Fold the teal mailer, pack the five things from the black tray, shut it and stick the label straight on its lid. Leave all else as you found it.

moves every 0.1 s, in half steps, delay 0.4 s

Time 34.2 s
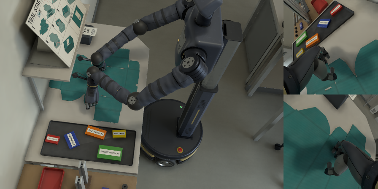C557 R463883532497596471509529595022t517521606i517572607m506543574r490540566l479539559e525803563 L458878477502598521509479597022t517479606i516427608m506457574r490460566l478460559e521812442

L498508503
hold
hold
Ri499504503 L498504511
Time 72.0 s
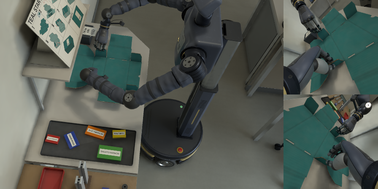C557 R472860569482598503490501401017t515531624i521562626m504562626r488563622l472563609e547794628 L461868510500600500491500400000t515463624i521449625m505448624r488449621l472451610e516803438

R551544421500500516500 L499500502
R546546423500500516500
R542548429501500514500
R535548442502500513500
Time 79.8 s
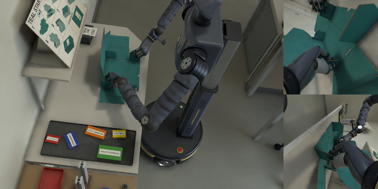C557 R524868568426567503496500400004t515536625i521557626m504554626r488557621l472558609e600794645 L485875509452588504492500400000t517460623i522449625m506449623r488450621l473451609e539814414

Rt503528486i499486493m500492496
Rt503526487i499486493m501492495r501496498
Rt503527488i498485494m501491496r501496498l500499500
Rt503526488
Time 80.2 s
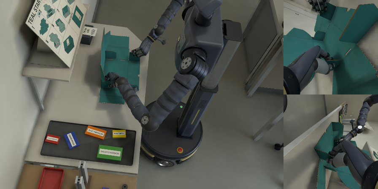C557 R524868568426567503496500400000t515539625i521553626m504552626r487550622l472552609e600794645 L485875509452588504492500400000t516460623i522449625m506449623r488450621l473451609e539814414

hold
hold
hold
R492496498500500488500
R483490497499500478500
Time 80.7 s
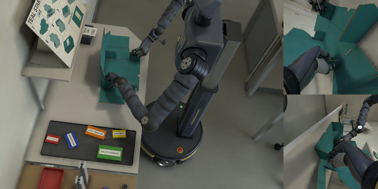C557 R524868568426567503496500400000t515540624i519553625m504552625r488549621l473549609e600794645 L485875509452588504492500400000t517460623i522449625m506449623r488450621l473451609e539814414

R477488500499500474500e435462512
R479490499498500471500e438464507
R479490499498500471500e437464504 Lt506466481i497523488m499510495l501502499
R475490499500500469500e433464500
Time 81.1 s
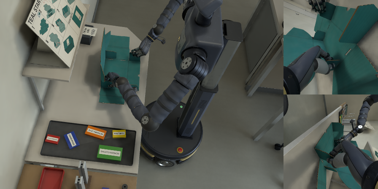C557 R523868567429571502496500400000t515540624i518552625m504551625r488548621l473549609e597793646 L485875509452588504492500400000t516461623i522449625m506449623r488450621l473451609e539814414

R473492495500500465500t502527487r500498499
R468492495499500462500 L499514495499498497500m502508497
R467494497497502461500e423458485
R467496497497502461500e437476481 L499514495
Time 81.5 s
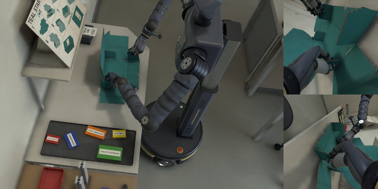C557 R520866568445584502497500400000t515539624i518552625m504551625r488548621l473549609e583785648 L485875509452588504493500400000t516460623i521449625m504450623r488450621l473452609e539814414

R468498495499500462500e442490477 Lm500510494r500501500
R465498496498500460500
R465502496498502457500
R465506493498502457500 Lt506466481i498524487m502507496r501502500l501502499
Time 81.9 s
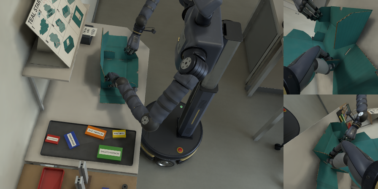C557 R515865568470595501496500400000t515538624i518551625m504551625r487548621l473549609e567776646 L485875508452588504493500400000t516460623i521448626m505449624r488450620l473452609e539814414

R466508494498502457500
R466512494498500464500
R466516494499500474500 Lm501509495r500503499
R468520495500502484500t501528487r501498499
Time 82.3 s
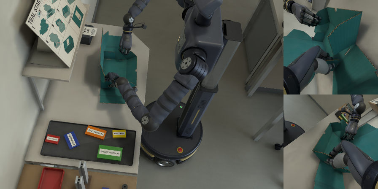C557 R509865567499600500497500400000t515538624i518551625m504551625r487549621l473549609e556776641 L485875509452588504493500400000t516460623i521448626m502450624r488450621l473452609e539814414

R471524494501502491500
R474526496500502493500e475516471
R477528496 Lm502508496l501501500
R485530498501500498500
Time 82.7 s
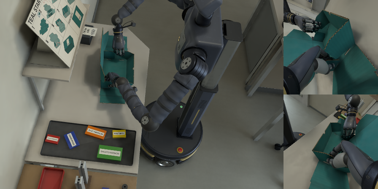C557 R503867567521598499497500400000t515539624i518551625m504552626r487549621l473549609e545780632 L485875508452588504493500400000t516460623i520448625m503449624r488450621l472452609e539814414

R494528499i502487494m501489494r500498499
R501530498
R504532498
R509528501i498490495m499486492
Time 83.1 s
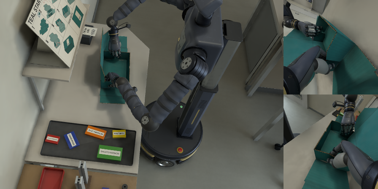C557 R498871566525597499496500400000t514540624i518551625m504553627r488547620l473549609e540784627 L485875508452588504493500400000t515460623i520448626m503450624r488451621l472452609e539814414

Ri498492496
R510522503
Rt506525489i499490496m504487493
hold
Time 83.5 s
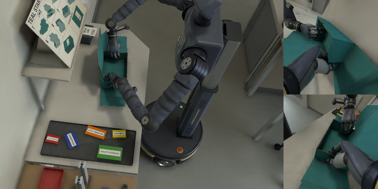C557 R497874565525597499496500400000t513541623i523551625m506554627r488546620l473549609e539786624 L485875508452588504493501400000t515460623i520448625m503449624r488450621l472452609e539814414

hold
Rt506524489m500485492
hold
L498514496498498503500
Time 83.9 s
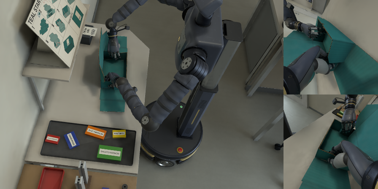C557 R497874566525597499496500400000t511541623i522552625m503555626r488546620l473549609e539787624 L485875508452588504493501400000t515460623i520448626m503449624r488450622l472452609e539814414

Rt508525489m504486493 L500514496499496518500
L500514496500494528500t506467482m502509495r501503499l500501499
L500514493500492531500
Rt509525489 L498514492499492532500
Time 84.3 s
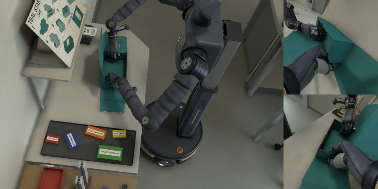C557 R497874566525597499496500400000t511541623i522552625m500554626r488546620l473549609e539787624 L485875508451587504493500400000t515460623i520448626m503449624r488450622l472452609e539814414

L498514492498492534500m501510494r500505498l502503499
L495512492500492528500
R507518500t510525489m505485492 L495510492501494514500i498523488m500511494r501506497l504504498
Lm498511493r502508497l505505498
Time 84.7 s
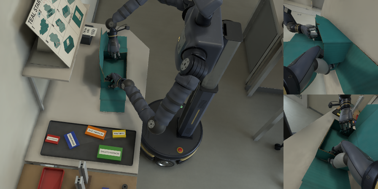C557 R497874566525597499496500400000t511541623i522552625m500554626r488546620l473549609e539787624 L485875508435576502497500400000t515460623i520449625m505449624r488449622l470450609e548820414

L492510493499498502500
hold
Li497521489m503507496l505504498
Rt509524489i498489495m500484491 L492510493500496504500
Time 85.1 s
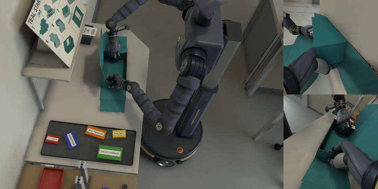C557 R497874566525597499496500400000t512541623i522552625m503554626r488546620l473549609e539787624 L485875508424565501500500400000t516461623i521450625m507449624r487449623l470450610e559827416

L493510491499496509500
L494510494498498511500t505466482i497521489m502509495r501508496
hold
hold
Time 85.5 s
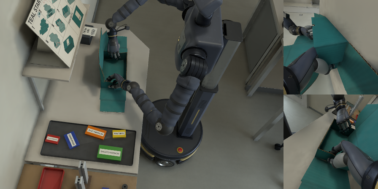C557 R497874566525597499496500400000t513541623i522552625m505555627r488546620l473549609e539787624 L485875508424564500499500400000t516461623i522450625m502449624r488449623l471450610e559827416

Rt511525489 L494512494500498507500
L495512492500498512500
hold
hold
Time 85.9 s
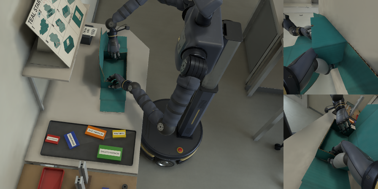C557 R497874566525597499496500400000t512541623i521551625m501554626r488546620l473549609e539787624 L485875508421562500500499400000t516461623i521450625m505449624r488449623l473450610e561829417

R509514501t509519493i499492497m503487494
R507510500t503507498i500497499m501496498 Lr501509495l502504498
R507506500t500499500i500501500m500501500r500501500l500501500
R505496499t500498500i500502500m500503500r500503500l500503500
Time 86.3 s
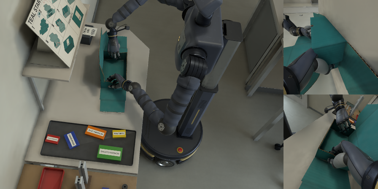C557 R497874566525597499496500400000t512541623i521551625m501554626r488546620l473549609e539787624 L485875508420560500500499400000t516461623i521450625m505449624r488449623l473450610e562829417

R505470499t500497500i500503500m500503500r500504500l500504500
R504442498t500496500i500504500m500504500r500505500l500505500e505464519 L495512492501498510500
R503428499t502488500i500513500m501514500r497522503l500515500e506454522
R499430502499500502500t502481500i500523499m502524499r498528502l500522500e510460522 Ll499499501
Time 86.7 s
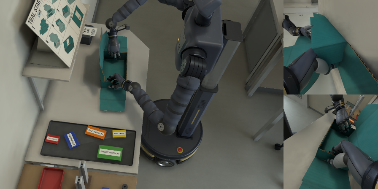C557 R497874566525597499496500400000t512539624i522553625m501555626r488546619l473550609e539786625 L485875508420561500500499400000t516461623i521450625m505449624r487450623l473450609e562829417

R497452510499500513500t502475501i500530498m502524498r500538500l499525501e522468529
R496474519501498526500t501475501i499526500m502521499r502527500l500524499
R497484521501498533500t501483500i499514500l501516499
R497486521500498535500r501505501
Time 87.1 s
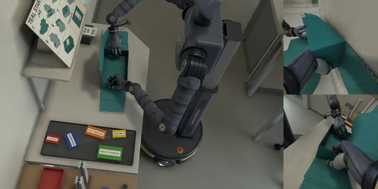C557 R498861566525597499497500400018t513531624i522563625m501565626r486559621l472561610e541780628 L486875507419559500500500400000t517462623i521449625m505450624r487453621l475454608e564829417

R498488520500498535500i500499500m501502500
R496488519500498535500l500503499
R495486520500498535500
R495486520501498533500
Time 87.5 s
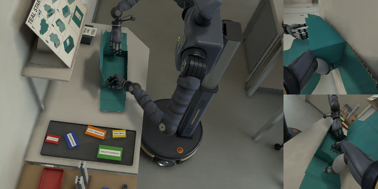C557 R497855570505600500497500400072t514504625i521592625m503590625r488592621l472589609e547774636 L485875508419559500500500400000t517461623i521449625m505450624r487453621l473452609e564830417

R495488520501498533500 Lt503466482i498522488l500501500
R495490520498500534500e542490520
R492490521498500534500e541494517
R482490522501498533500
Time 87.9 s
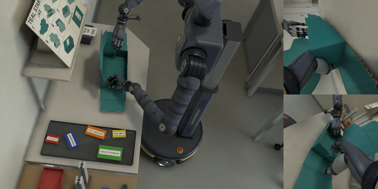C557 R495852574478598500499500400073t515503624i521591625m504591625r488592622l473592608e558772642 L485875508419559500500500400000t517461623i521449625m505450624r487453621l473452609e564830418

R460496520502498529500
R440502515499498521500
R424508511501500510500
R419510508501500503500
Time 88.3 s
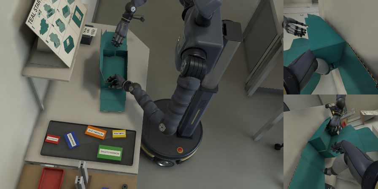C557 R493849579454589500500500400073t515503624i521591625m504591625r488592622l473593608e567770647 L485875508419559500500500400000t516461623i520449625m505450624r487453621l473453609e564830417

R417512507e447522471
R426510512
R478502541l498499500
R535498570
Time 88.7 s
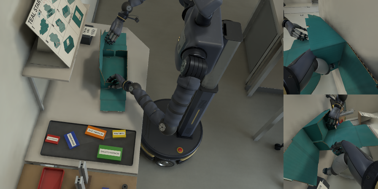C557 R479849582443582500501500400073t515503624i521591625m504591625r488592622l473593608e565774646 L485875508419559500500500400000t516461623i520449625m505450624r488453621l473453609e564830417

R561498585498500492500l498500500
R556504582494498483500
R537514571490498473500e517494507 Lt502466483i498523488r501504498
R522522557487496467500l501499500
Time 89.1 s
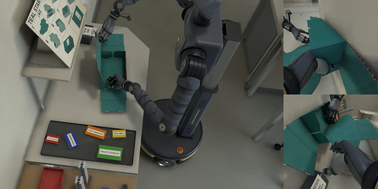C557 R470850589443582500501500400073t515503624i521591625m504591625r488592622l473592608e559778642 L485875508419559499501500400000t516461623i520449625m505451623r488454621l473453609e564830418

R514522550486496464500l501500500
R514524548486496464500l501499500
R514524548486496464500l500499501
R514526548488496465500l500499500
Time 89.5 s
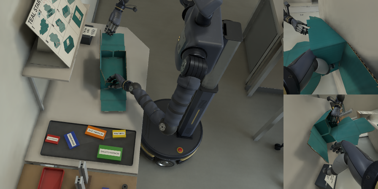C557 R482852605455589494502494400073t515503624i521591625m504591625r488592622l472593608e570777647 L485875508419559499501500400000t516461623i521449625m505451623r488454621l473453609e564830418

R512524547488496465500l499501500
R509522543490496466500
R508516526494498478500l500501500
hold
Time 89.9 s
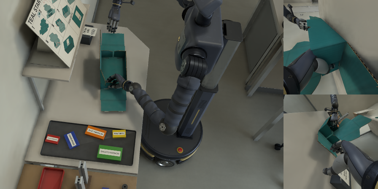C557 R486857616481597482502483402073t515503624i521591625m504591625r488592622l473592608e562781643 L485875508419559499501500400000t516461624i521449626m505451624r488454621l473453609e564830418

hold
hold
R497502501 L497514498500506504500
L497512498500510504500
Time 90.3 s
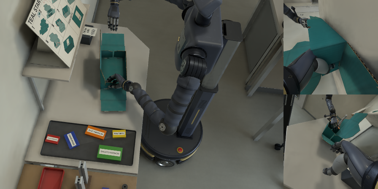C557 R489861623499597475500475403073t515503624i521590625m504591625r488592622l472593608e551787634 L485875508419559499501500400000t516461624i521449626m505451624r488454621l473453609e564830418

L498512499500512504500
R498500499 L497514501500512504500
L497514498498512503500
L497514498498510503500
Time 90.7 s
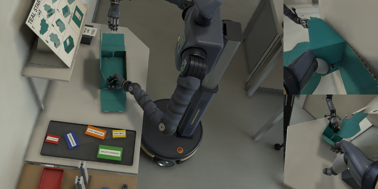C557 R489861623499597476500476403073t515503624i521590625m504591625r488592622l473593608e551787634 L485875508419559501498500400000t516461624i522448626m505451623r488454621l473453609e563829417

hold
L496514495500504504500
hold
Lt501467482i497525487m500507496
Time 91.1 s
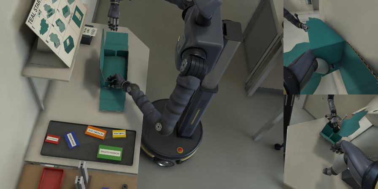C557 R489861623499597476500476403073t515503624i521590625m504591625r488592622l473593608e550787634 L485875509419559508491500400000t517461624i522448626m505451623r488454621l473453609e559826415

hold
L496514495493502503500
L497514498488502505500
L496514500485500505500
